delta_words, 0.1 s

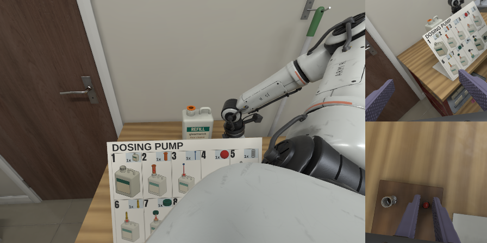R 230 522 449, 28 96 1, 4 0 -100, 24. L -365 213 -1, 36 48 80, 84 21 -50, 128. Head -58 35. Camera 560, 0 58 82, 100 0 0

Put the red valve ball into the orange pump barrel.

R right 0 close 16 L right 0 tipaway 0
